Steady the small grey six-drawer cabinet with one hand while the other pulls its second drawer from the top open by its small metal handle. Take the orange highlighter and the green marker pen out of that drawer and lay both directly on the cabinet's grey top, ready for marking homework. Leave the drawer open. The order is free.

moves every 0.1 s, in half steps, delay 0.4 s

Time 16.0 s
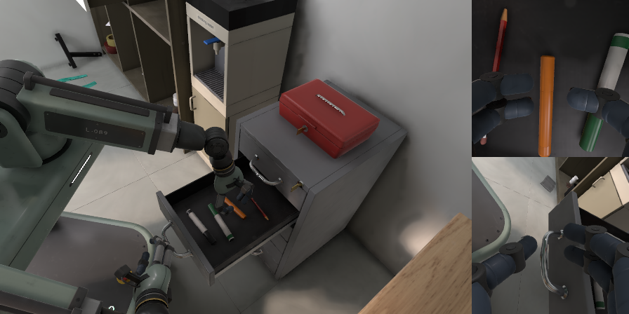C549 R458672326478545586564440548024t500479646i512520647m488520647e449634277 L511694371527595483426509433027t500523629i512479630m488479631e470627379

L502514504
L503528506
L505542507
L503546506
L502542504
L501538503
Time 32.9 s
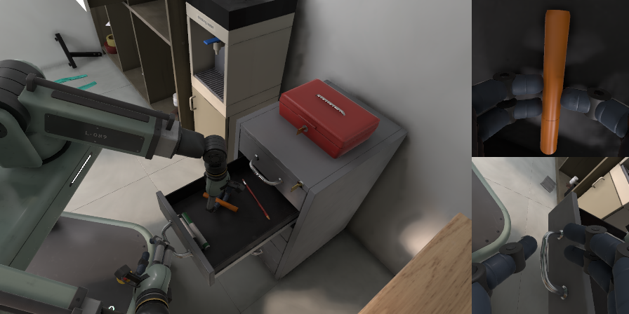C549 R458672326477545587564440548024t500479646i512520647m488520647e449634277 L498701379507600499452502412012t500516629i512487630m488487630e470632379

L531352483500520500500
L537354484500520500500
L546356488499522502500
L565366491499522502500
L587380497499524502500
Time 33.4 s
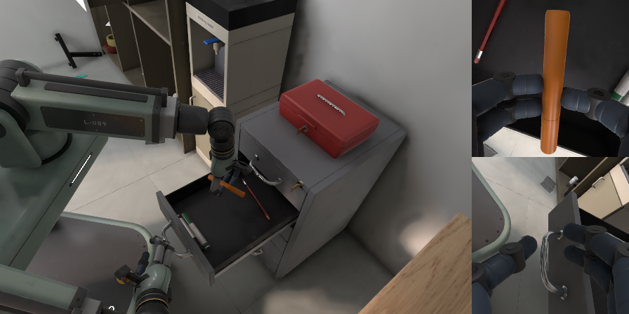C549 R458672326477545587564440548024t500479646i512520647m488520647e449634277 L502676377507600498444502417012t500516629i512487630m488487630e472613377

L612406502500524500500
L629432508500524500500
L642460515500522500500
L646482520500520500500
L646504522500520500500
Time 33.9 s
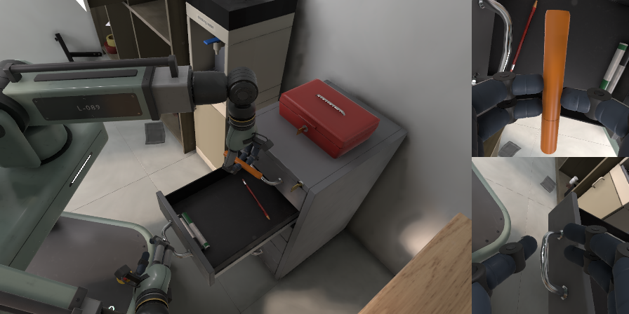C549 R458672326477545587564440548024t500479646i512520647m488520647e449634277 L514649375506600497433502426012t500516629i512487630m488487630e483592376

L639522520501518498500
L615540518499514497500
L584552511499510497500
L547556506
L524550502
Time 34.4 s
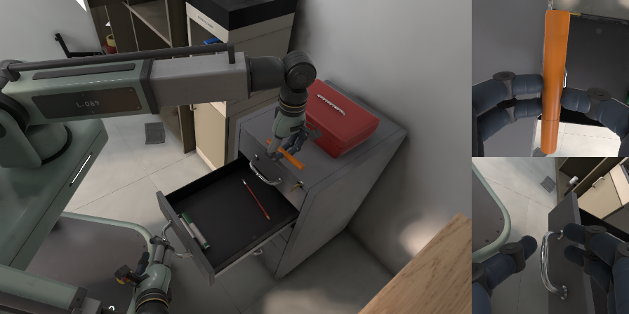C549 R458672326477545587564440548024t500479646i512520647m488520647e449634277 L541644378505600496422501437012t500516629i512487630m488487630e510585379

hold
L502516501
hold
hold
hold
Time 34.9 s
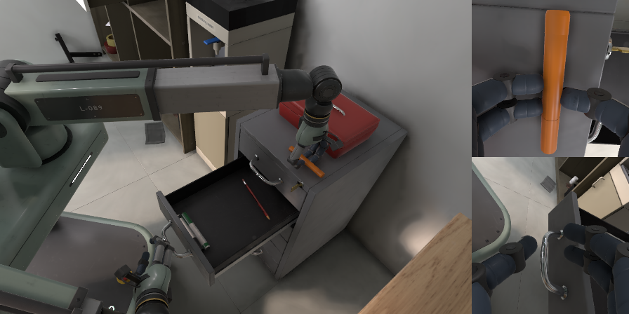C549 R458672326477545587564440548024t500479646i512520647m488520647e449634277 L555653380505600495419502441012t500516629i512487630m488487630e527593381

hold
Lt500498499i500502499m500502499
Lt500499500i500501500m500501500
Lt500502500i500498500m500498500
Lt500504500i500495500m500495500
Lt500510500i500488500m500488500
Lt500518503i500477507m500477507
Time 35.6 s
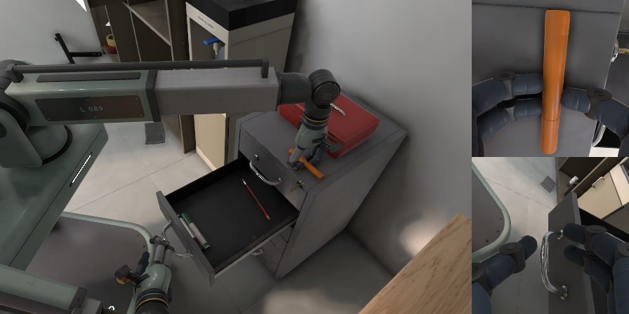C549 R458672326477545587564440548024t500479646i512520647m488520647e449634277 L555655380506600495419502441012t500516629i512487630m488487630e526595381

Lt500518509i500476512m500476512
Lt500517512m500480512
Lt500513510i500487508m500482510
Lt500511506i500491504m500483506
Lt500510503i500494503m500484505
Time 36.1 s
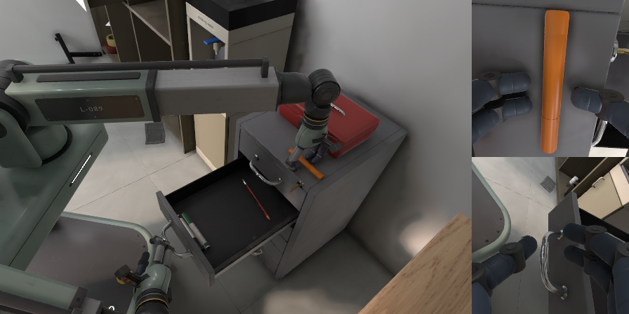C549 R458672326477545587564440548024t500479646i512520647m488520647e449634277 L555654380506600495419502441039t500529631i512472634m488475632e526594381

L501520498499502502500t500508501m500484504
Lt500507500
Lt500504499i500499500m500484503
L498510499t500502498m500483502
L495488497t500502499i500500499
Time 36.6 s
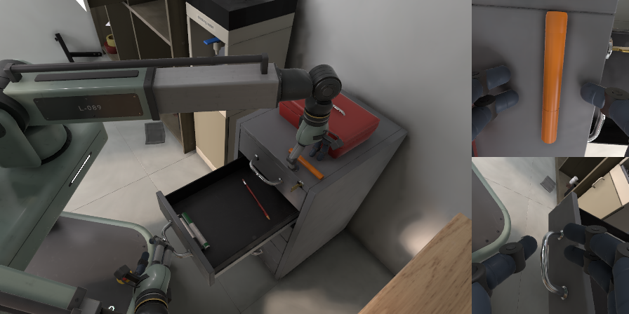C549 R458672326478545587564440548024t500479646i512520647m488520647e449634277 L555652380506600496419503441060t500536639i512457644m488463642e526592381

L475464490498498503500t500501501i500501499m500482502
L445446480500492507500t500501503i500502499
L410444469505486512500i500502499m500504499
L380464463507480516500t500500502i500502499m500512498
L365488461511476518500t500500501m500512498
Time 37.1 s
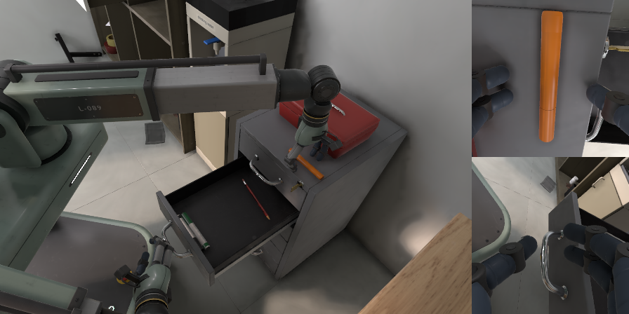C549 R458672326477545587564440548024t500479646i512520647m488520647e449634277 L554651380506600497419503442070t500541638i512456644m488453644e525592380

L359506460512472519500i500501500m500508499
L359520460514472520500
L361532461515470522500
L366546464515470522500
L371562467515468522500
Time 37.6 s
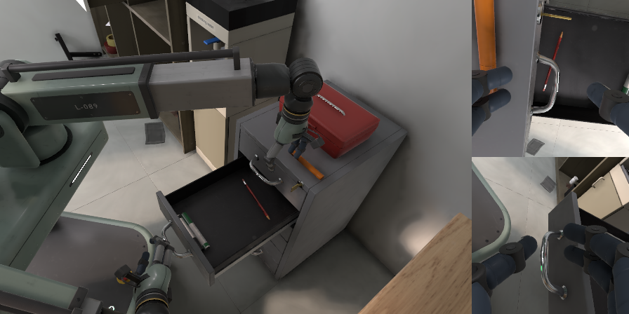C549 R458672326477545587564440548024t500479646i512520647m488520647e449634277 L535644374499600501426500433067t500542641i512459642m488457643e513586374

L381580470515468522500
L394596476513468521500
L407610481513470521500
L419620488513472521500
L428626488512474519500
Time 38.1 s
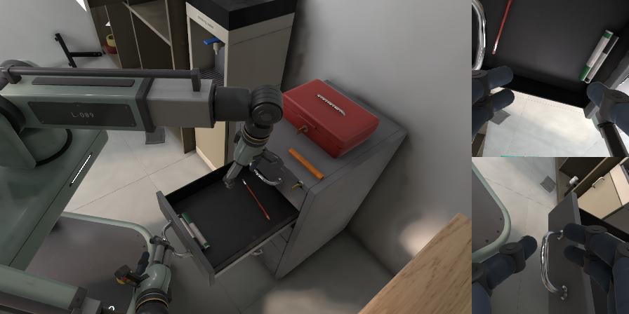C549 R458672326477545587564440548024t500479646i512520647m488520647e449634277 L508652367484598509441498419066t500542641i512459643m488459643e494592364

L436626491511476518500
L444614493508480514500
L454594496506486510500
L465566496504490505500
L480538498
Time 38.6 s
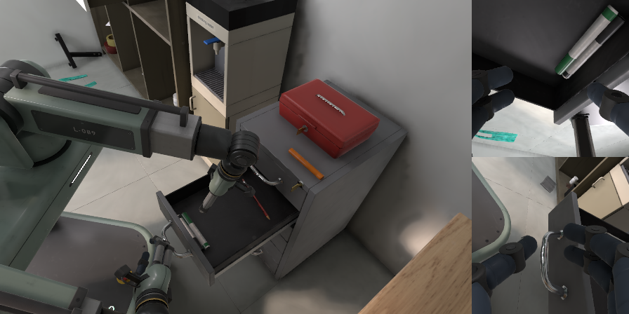C549 R458672326477545587564440548024t500479646i512520647m488520647e449634277 L490675364468594513459499409066t500542641i512459643m488459643e485612359

hold
L498504499500500500500
hold
hold
L499516502
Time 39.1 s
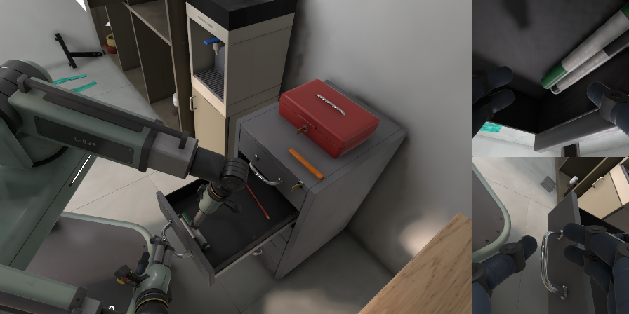C549 R458672326477545587564440548024t500479646i512520647m488520647e449634277 L482691363462591514467500406066t500542641i512459643m488459643e482627358

L499534502
L498546503
L496542502
L499528502
hold
hold
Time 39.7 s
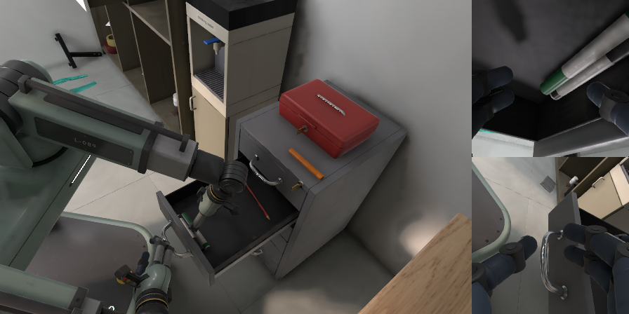C549 R458672326477545587564440548024t500479646i512520647m488520647e449634277 L482694363462591514467500406066t500542641i512459643m488459643e481629358

hold
Lt500502501
hold
L502500504
L513500510t500503501
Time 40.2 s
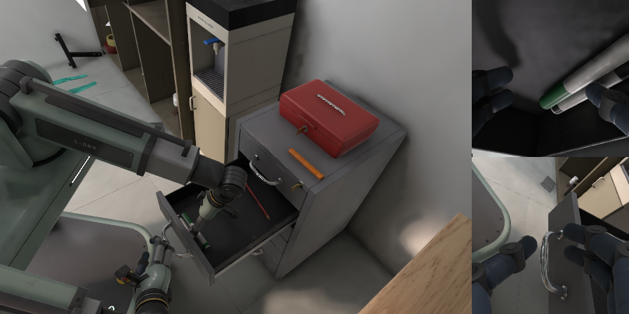C549 R458672326477545587564440548024t500479646i512520647m488520647e449634277 L481698363462591513467500406065t500541641i512459643m488459643e482634359

L534500524
L562498545
L575490555t500501500
L569476552
L551460536
L529452521t500499500
L515458511
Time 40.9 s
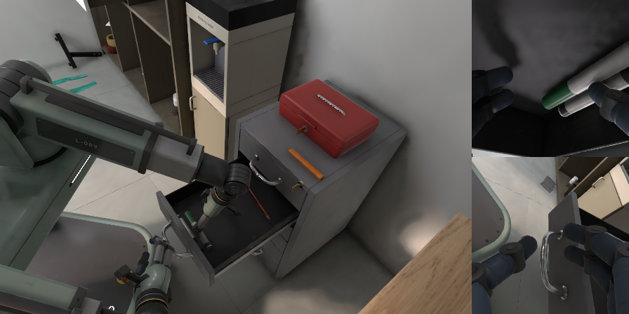C549 R458672326477545587564440548024t500479646i512520647m488520647e449634277 L485698366461591513467500406068t500544642i512459643m488459643e486634361

Lt500498500
L502486501
hold
hold
hold
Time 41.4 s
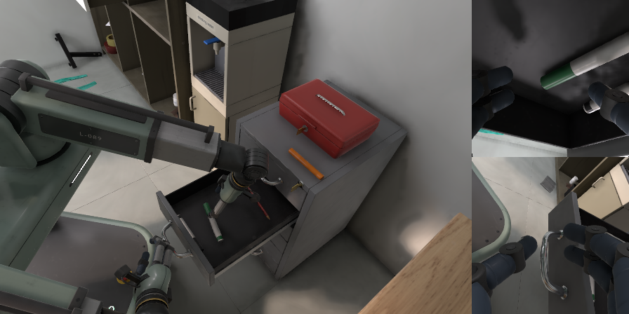C549 R458672326477545587564440548024t500479646i512520647m488520647e449634277 L495692373462591513467500406067t500543642i512459643m488459643e495629367

hold
hold
hold
hold
hold
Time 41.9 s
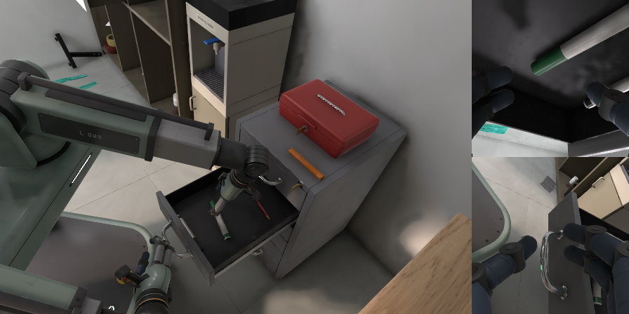C549 R458672326477545587564440548024t500479646i512520647m488520647e449634277 L495690373462591514467500406066t500542642i512459643m488459643e495628367

hold
hold
hold
L501500498498506496500t500495495i500511488m500511488
L503502495493514492500t500489489i500512488m500512488
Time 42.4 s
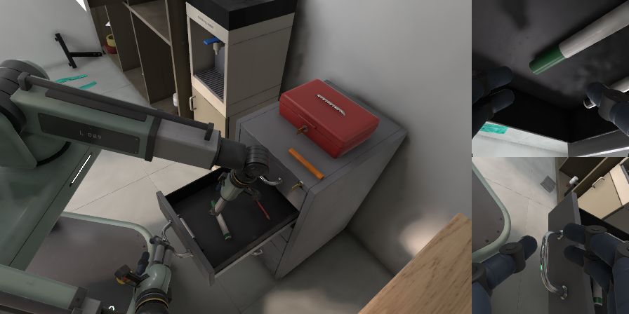C549 R458672326477545587564440548024t500479646i512520647m488520647e449634277 L495690373462591514467500406066t500542642i512459643m488459643e495628367

L503502490489524487500t500489489i500511490m500511490
L504504489487530483500t500493492i500509496m500509496
L504504489484536479500t500497496i500506499
L504504489483538478500t500498499i500505500m500506500
L502504489481540477500t500495500m500503500
L502504489481540477500t500499501i500502500
L503504490481540477500t500499499i500503499m500503499
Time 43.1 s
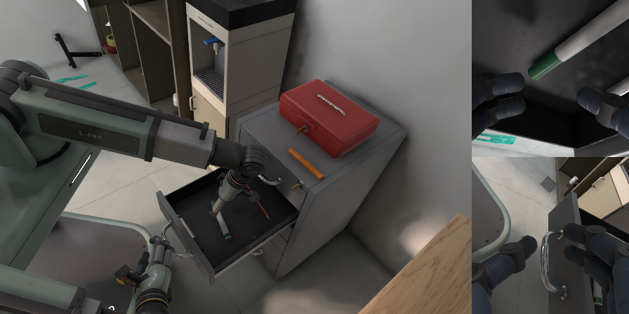C549 R458672326477545587564440548024t500479646i512520647m488520647e449634277 L496691372468594513457498410040t500530631i512473631m488472631e491627366

L503504490481540477500t500497500i500501500m500500499
L503504490481540477500t500498499i500501499m500501499
L503504490482540476500t500497500i500499500m500499500
L503504490482540476500t500498500
L503504490482540476500
